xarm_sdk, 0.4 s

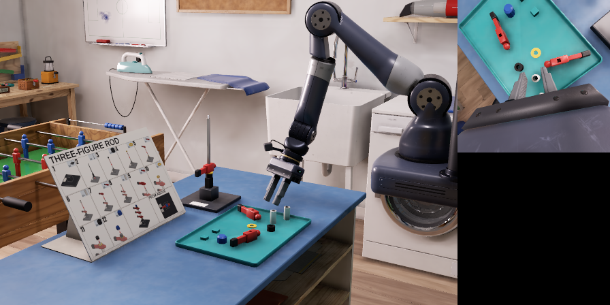R 452 178 821, 20 46 -86, 92 -39 1, 32. Base. Camera -308 1640 1407, 51 -82 -26, -85 -53 0
arm.set_servo_cartesian([452.1, 177.5, 820.9, 179.5, -30.2, 67.4])
arm.set_gripper_position(243)
base.move(0.0, 0.0, 0.0)

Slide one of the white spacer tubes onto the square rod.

arm.set_servo_cartesian([451.6, 177.8, 817.7, 179.4, -30.1, 67.4])
base.move(-0.1, 0.0, 0.0)
